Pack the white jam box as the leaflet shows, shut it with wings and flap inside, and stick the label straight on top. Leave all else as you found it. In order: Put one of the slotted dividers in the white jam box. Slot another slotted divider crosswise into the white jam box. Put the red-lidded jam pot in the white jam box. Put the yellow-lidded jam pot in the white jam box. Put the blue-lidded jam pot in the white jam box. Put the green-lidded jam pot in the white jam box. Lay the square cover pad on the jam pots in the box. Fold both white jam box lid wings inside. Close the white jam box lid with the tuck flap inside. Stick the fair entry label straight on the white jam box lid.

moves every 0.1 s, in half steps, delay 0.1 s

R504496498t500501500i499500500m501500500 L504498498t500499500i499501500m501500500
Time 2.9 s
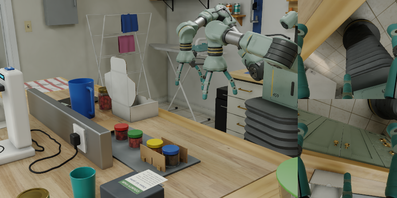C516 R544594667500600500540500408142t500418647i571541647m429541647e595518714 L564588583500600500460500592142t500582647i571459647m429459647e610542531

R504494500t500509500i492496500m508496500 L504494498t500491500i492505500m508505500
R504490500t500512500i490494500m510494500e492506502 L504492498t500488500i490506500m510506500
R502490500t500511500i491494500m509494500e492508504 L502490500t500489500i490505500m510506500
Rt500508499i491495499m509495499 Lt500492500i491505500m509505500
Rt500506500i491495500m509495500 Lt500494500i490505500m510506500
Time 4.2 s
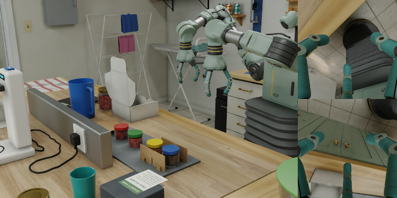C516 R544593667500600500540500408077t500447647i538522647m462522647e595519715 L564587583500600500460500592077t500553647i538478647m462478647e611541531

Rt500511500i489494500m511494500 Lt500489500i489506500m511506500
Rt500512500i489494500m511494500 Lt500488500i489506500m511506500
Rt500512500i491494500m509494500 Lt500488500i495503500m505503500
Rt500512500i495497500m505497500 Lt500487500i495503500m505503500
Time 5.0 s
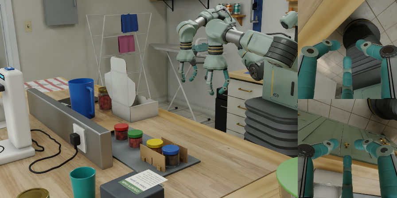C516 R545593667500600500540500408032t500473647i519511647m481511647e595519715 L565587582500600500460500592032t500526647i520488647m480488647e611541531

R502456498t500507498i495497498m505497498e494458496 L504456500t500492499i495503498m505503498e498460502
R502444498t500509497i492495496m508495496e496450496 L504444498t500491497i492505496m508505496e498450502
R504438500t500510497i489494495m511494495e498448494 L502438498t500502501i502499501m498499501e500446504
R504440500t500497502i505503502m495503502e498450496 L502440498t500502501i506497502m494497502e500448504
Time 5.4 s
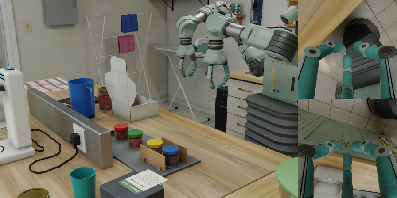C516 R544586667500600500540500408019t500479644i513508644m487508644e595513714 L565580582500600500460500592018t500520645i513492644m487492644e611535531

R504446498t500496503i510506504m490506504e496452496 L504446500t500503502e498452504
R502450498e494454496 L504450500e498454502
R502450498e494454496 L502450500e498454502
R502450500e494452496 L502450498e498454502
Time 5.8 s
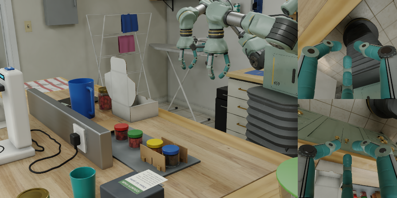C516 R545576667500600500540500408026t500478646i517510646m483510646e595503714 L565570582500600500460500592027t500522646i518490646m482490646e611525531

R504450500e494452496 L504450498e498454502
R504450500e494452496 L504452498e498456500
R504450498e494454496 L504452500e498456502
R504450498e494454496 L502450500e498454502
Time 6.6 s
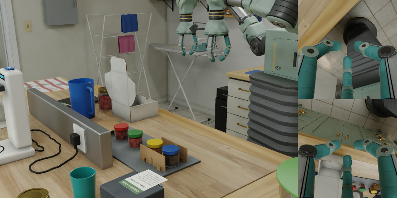C516 R545559667500600500540500408028t500478646i519511646m481511646e596486714 L565553583500600500460500592027t500522646i519489646m481489646e611508531

R502490498
hold
hold
hold
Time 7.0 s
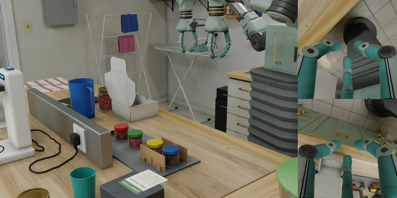C516 R544556667500600500540500408028t500478646i519511646m481511646e595482715 L565550582500600500460500592027t500522646i519489646m481489646e611505531

hold
hold
B503498497
B510493490
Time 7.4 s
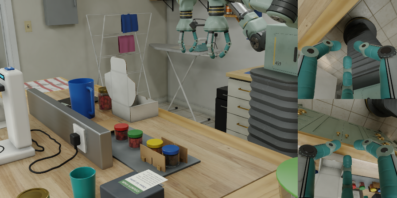C516 R545556667500600500540500408028t500478646i519511646m481511646e595482715 L565550583500600500460500592027t500522646i519489646m481489646e611505531

B520486480
B529479471
B537473463
B544468457
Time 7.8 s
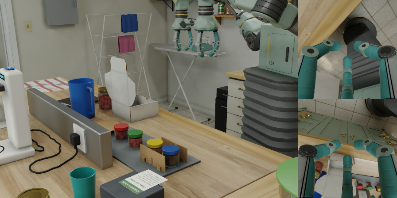C516 R537555677500600500534500406028t500478646i519511646m481511646e590482720 L552550591500600500466499594027t500522646i519489646m481489646e597505536

L500498506 B548465452
B549464450
B548464450
B546466453
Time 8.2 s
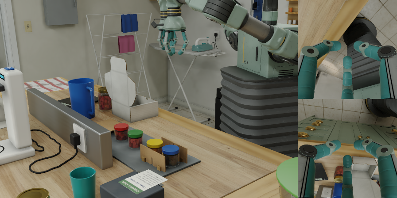C516 R521556702501600500520500402028t500478646i519511646m481511646e582482736 L523550615501600500480500598027t500522646i519489646m481489646e563505553

B541470458
B535475465
B527481473
B518488482
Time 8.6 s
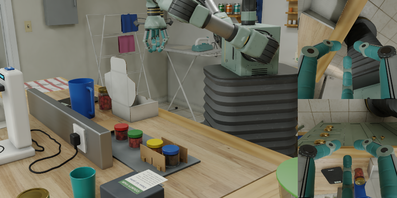C516 R512556724500600499509499400028t500478646i519511646m481511646e576482752 L504550638500600500491500600027t500522646i519489646m481489646e534504571

B507495492
hold
hold
hold
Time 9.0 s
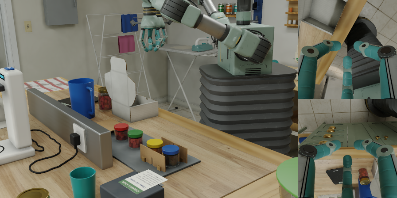C516 R511556727500600500506500400028t500478646i519511646m481511646e575482756 L502550641500600500493500600027t500522646i519489646m481489646e527504576

hold
hold
hold
hold
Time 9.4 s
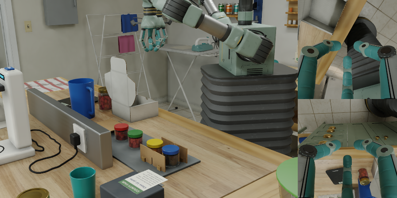C516 R511556728500600500506500400028t500478646i519511646m481511646e574482755 L501550641500600500493500600027t500522646i519489646m481489646e527505577

hold
hold
hold
hold
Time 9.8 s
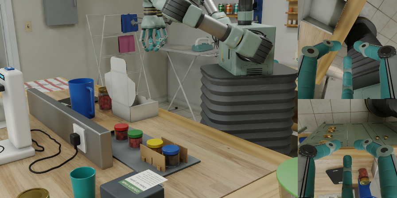C516 R511556727500600500506500400028t500478646i519511646m481511646e575482755 L502550641500600500493500600027t500522646i519489646m481489646e527504577

L507510456500480500500
L513522412500460500500
L520530378500446500500
L522532372500444500500
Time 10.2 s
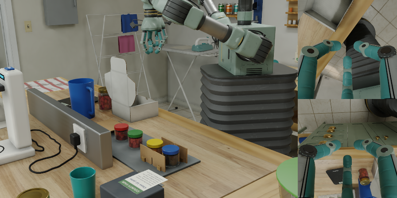C516 R511556728500600500506500400028t500478646i519511646m481511646e574482755 L503553632500600500479500598027t500522646i519489646m481489646e528506570

L522532374500444500500
L520532378500442500500
L520532380500442500500
L520532380498444500500e545544399
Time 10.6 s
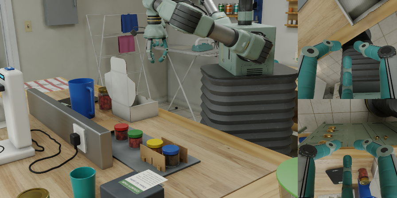C516 R511556727500600500506500400028t500478646i519511646m481511646e575482755 L506559609500600501445499584027t500522646i519489646m481489646e533512548

L520532378498444498500
L520532376500444500500
L520532376500444500500
L520532376500444500500
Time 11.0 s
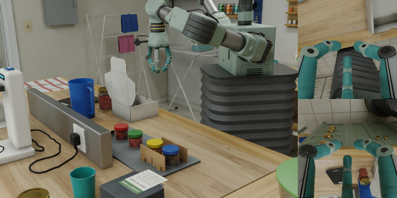C516 R511556727500600500506500400028t500478646i519511646m481511646e575483756 L509565587500600501419499559027t500522646i519489646m481489646e542520530

L520532378498444500500
L520532380498444500500
L520532380498444500500
L520532380500444500500
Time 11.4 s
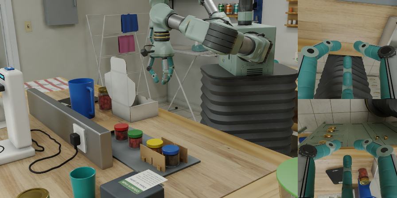C516 R511556727500600500506500400028t500478646i519511646m481511646e575483755 L512572565500600500404500527027t500522646i519489646m481489646e556527515

L520532378500444500500
L520532378500444500500
L520532378498444500500
L518530380498444500500
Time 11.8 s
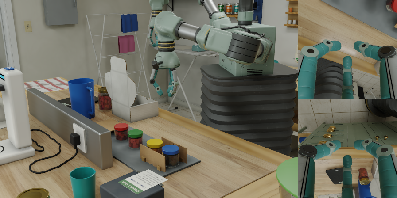C516 R511556727500600500506500400028t500478646i519511646m481511646e574483755 L515578543500600501400500492027t500522646i519489646m481489646e571533505

L518530380498444500500
L518530380500444500500
L520532380500442500500
L520530386498446500500
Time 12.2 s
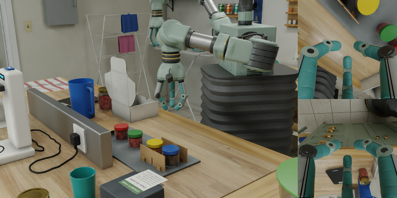C516 R511556727500600500506500400028t500478646i519511646m481511646e574483755 L518584521500600501410500457027t500522646i519489646m481489646e583538500

L515520424498464500500
L506508464
L502500494498496500500
hold
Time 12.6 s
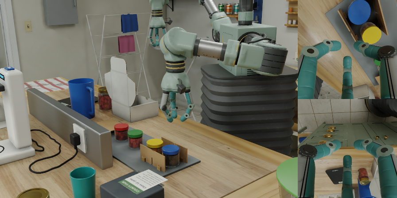C516 R511556727500600500506500400028t500478646i519511646m481511646e574483755 L520588508500600501420500440027t500522646i519489646m481489646e589541498

hold
L502496504
hold
L502496504
L500494506
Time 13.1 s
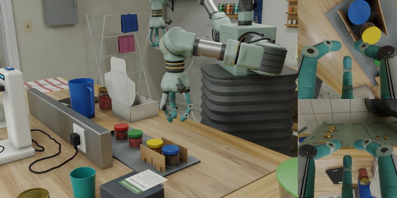C516 R511556727500600500506500400028t500478646i519511646m481511646e574483755 L520588508500600500420500439027t500522646i519489646m481489646e588541499

hold
hold
hold
L500524502
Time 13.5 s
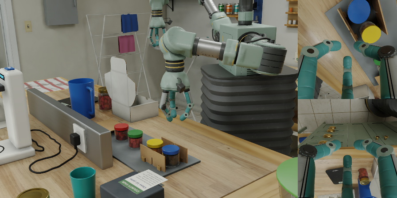C516 R511556727500600500506500400028t500478646i519511646m481511646e574483755 L519587508500600500420500439027t500522646i519489646m481489646e588541499

L498552500
L498572498
L498574498
L498568498500502502500
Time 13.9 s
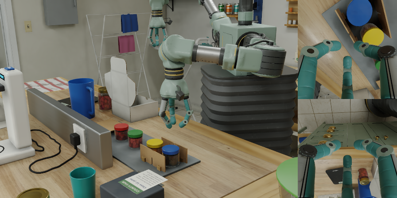C516 R511556727500600500506500400028t500478646i519511646m481511646e574483755 L519595508500600500420500440027t500522646i519489646m481489646e588543498

L498562498
L498550500
L500542500
L500524500
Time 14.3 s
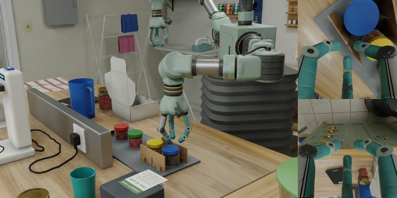C516 R511556727500600500506500400028t500478646i519511646m481511646e574483755 L518607508500600500420500440027t500522646i519489646m481489646e588546498

L502510500
hold
Lt500496500i497501500m503501500
Li497502500m503502500
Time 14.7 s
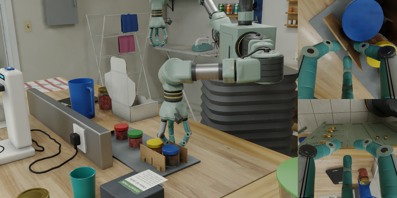C516 R511556727500600500506500400028t500478646i519511646m481511646e574483755 L518611507500600500420500440027t500522646i519489646m481489646e588547498

L502496502t500496500i496502500m504502500
Lt500496500i496502500m504502500
Lt500496500m504502500
Lt500496500i496502500m504502500
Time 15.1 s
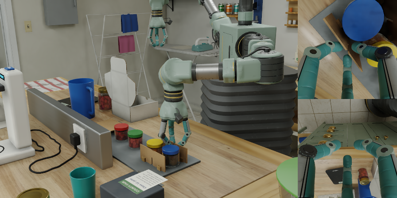C516 R511556727500600500506500400028t500478646i519511646m481511646e574483755 L518611507500600500420500440019t500517646i515491646m485491646e588547498

Lt500496500i496502500m504502500
Lt500496500i496502500m504502500
Lt500496500i496502500m504502500
Lt500496500i496502500m504503500
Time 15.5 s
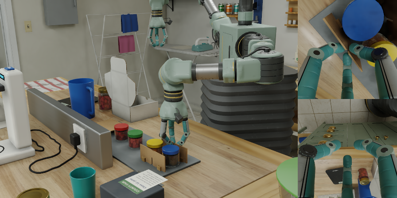C516 R511556727500600500506500400028t500478646i519511646m481511646e574483755 L518611507500600500420500440009t500512646i511493646m489493646e588547498

Lt500501500i496503500m504503500
Li496503500m499500500
Li495504499
Lt500495499i497502498m504503498
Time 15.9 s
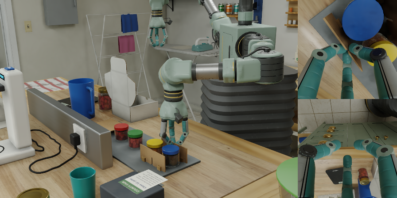C516 R511556727500600500506500400028t500478646i519511646m481511646e574483755 L518611508500600500420500440004t500512647i508495647m492495647e588547498

Lt500492497i494504495m509506495
Lt500489495i490506493m513508493
Li490507493
Lm510506494
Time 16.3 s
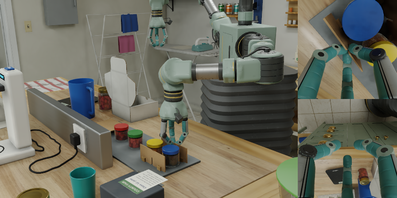C516 R511556727500600500506500400028t500478646i519511646m481511646e574483755 L518611507500600500420500440001t500511647i506496646m493496646e588547498

hold
hold
L502466502
L502436502
L502414504
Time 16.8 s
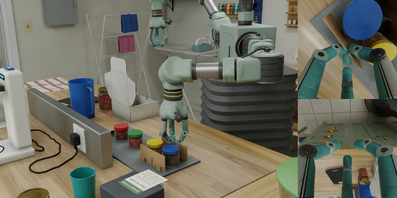C516 R511556727500600500506500400028t500478646i519511646m481511646e574483755 L518608507500600500420499440001t500510647i506496646m494496646e588547498

L502416510m510507494
L500426526
L495440546e480478506
L493460574e466482510
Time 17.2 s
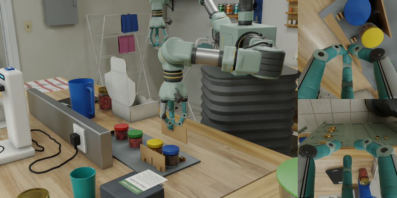C516 R511556727500600500506500400028t500478646i519511646m481511646e574483755 L518594510499600500420499440001t500510647i506496646m494496646e588544499

L491476596e460484511
L490490614
L488492624
L488496626
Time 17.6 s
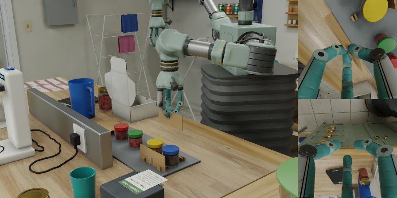C516 R511556727500600500506500400028t500478646i519511646m481511646e574482755 L516590527499600499420499440001t500510647i506496646m494496646e582541500

L488496628502502500500
L488498626
L488496626
L488496626
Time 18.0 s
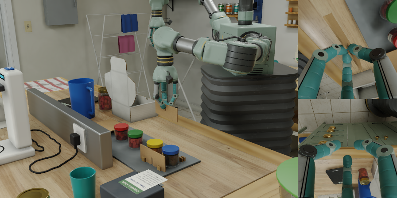C516 R511556727500600500506500400028t500478646i519511646m481511646e574482755 L513590550500600500419499441000t500510647i506496646m494496646e569540505

L488496626
L488496626
L488496626
L488496626
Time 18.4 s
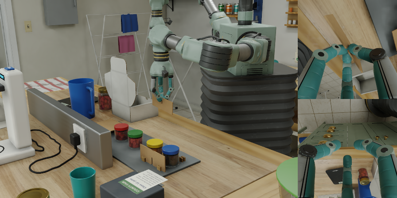C516 R511556727500600500506500400028t500478646i519511646m481511646e574482755 L511590573500600500419500441000t500510647i506496646m494496646e553540515

L486496624
L478498620
L468500616502502500500
L455502609
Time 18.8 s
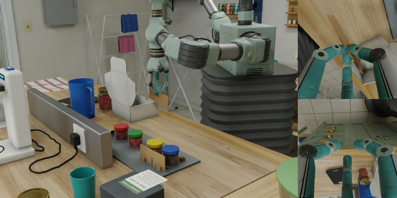C516 R511556727500600500506500400028t500478646i519511646m481511646e574482755 L507590596500600500419500441000t500510647i506496646m494496646e537541530

L443502603
L433502599
L429502597
L427504597
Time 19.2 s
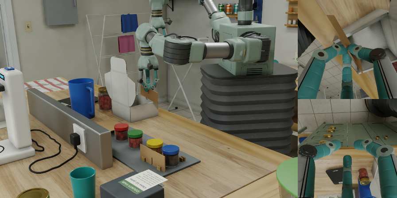C516 R511556727500600500506500400028t500478646i519511646m481511646e574482756 L496590615501600500419501442000t500510647i506496646m494496646e525540549

L431504591500502502500
L453502561
hold
hold
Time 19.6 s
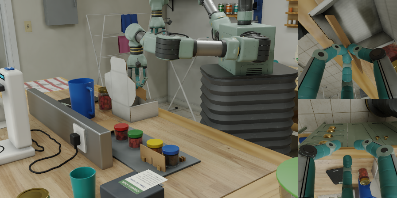C516 R511556728500600500506500400028t500478646i519511646m481511646e575482756 L485591630501600500418500442000t500510647i506496646m494496646e519539568

L502496494
hold
hold
hold
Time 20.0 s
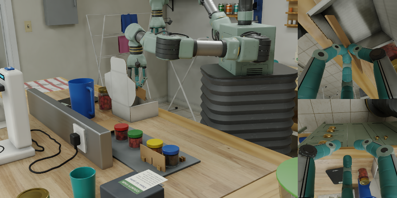C516 R511556727500600500507500400028t500478646i519511646m481511646e575482755 L485591630500600500418500442000t500510647i506496646m494496646e519539568

hold
hold
L504500494
R504496496
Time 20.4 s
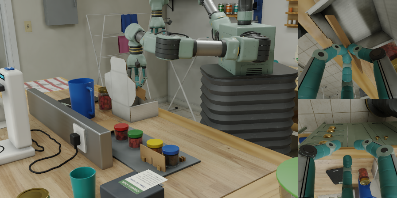C516 R511556728500600500506500400028t500478646i519511646m481511646e575482756 L484591630500600500418500442000t500510647i506496646m494496646e519539569

hold
hold
hold
L492512488492498498500
L484528478484498496500
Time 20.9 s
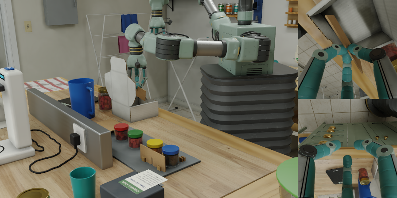C516 R511556727500600500506500400028t500478646i519511646m481511646e575482756 L485592629500600500418500442000t500510647i506496646m494496646e519540568

L480544474480496494500
L484550480482498496500
L490556486488498498500
L498560492
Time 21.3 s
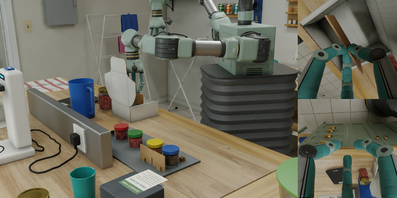C516 R511556727500600500506500400028t500478646i519511646m481511646e575482756 L481599626503599490419496441000t500510647i506496646m494496646e518540572

L502554496
L502542498
L502528498
L502520498
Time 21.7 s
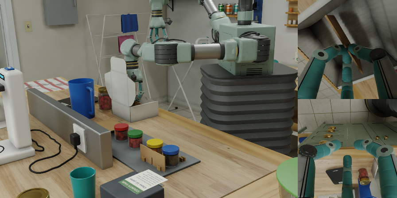C516 R511556727500600500506500400028t500478646i519511646m481511646e575482755 L481609625504599487419495441000t500510647i506496646m494496646e518546574

hold
L502502498t500493497i493505496m507505496
Lt500498499i498502499m503502499
L504498498t500501500i501500500m499500500
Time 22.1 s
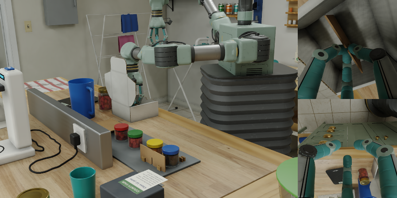C516 R511556727500600500506500400028t500478646i519511646m481511646e575482756 L480612625503599487419495441000t500510647i506496646m494496646e518548574

Lt500502500i502499500m498499500
Lt500503500i503498500m497498500
Lt500504500i504498500m496498500
Lt500504499i505497500m495497500
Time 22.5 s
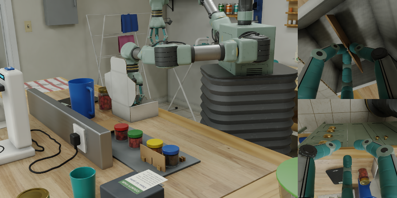C516 R511556727500600500506500400028t500478646i519511646m481511646e575482756 L481612625503599487419495441006t500514647i508495646m492494646e518548574

Lt500501499m495498500
Li503499500
hold
hold
hold
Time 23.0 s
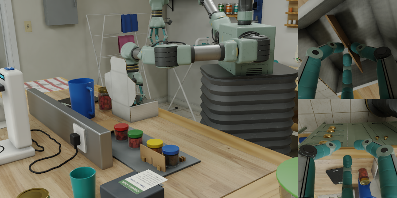C516 R511556727500600500506500400028t500478646i519511646m481511646e575482756 L481612625503599487419495441015t500516646i513492646m486492646e518548574

hold
hold
hold
L504498496
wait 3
L508458492
L514424484t500505500i505497500m496498500
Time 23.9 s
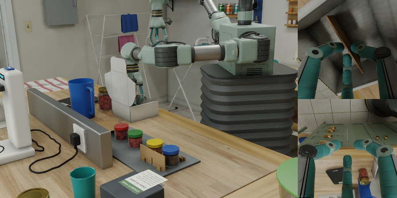C516 R511556727500600500506500400028t500478646i519511646m481511646e575482755 L481612625503599487419495441015t500516646i513492646m486492646e518548573

L530408466502500500500t500506500i506497500m495497500
L549428449502500500500
L565454427
L577472413502500500500
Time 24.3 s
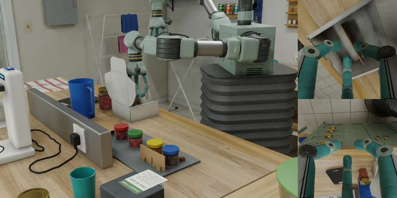C516 R511556728500600500506500400028t500478646i519511646m481511646e575482756 L486598618503599488419495441026t500521646i518490646m482490646e519540566

L581482403504500500500
L581486401
L571488397504498500500
L557490391
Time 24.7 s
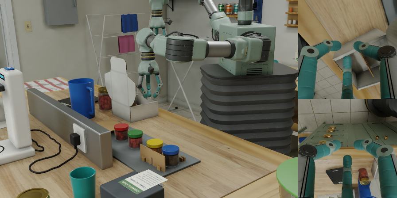C516 R511556727500600500506500400028t500478646i519511646m481511646e575482756 L500595601502599490419496441027t500522646i519489646m481489646e527538546

L538492383
L522496376502500498500
L510498372504500500500
L506498370
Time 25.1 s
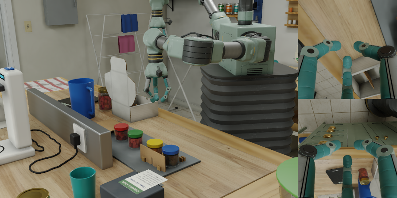C516 R511556727500600500506500400028t500478646i519511646m481511646e575482756 L507594580502600492420497440027t500522646i519489646m481489646e540538527

L504498370502500500500
L504496372502500500500
L504498372
L504496372502500502500
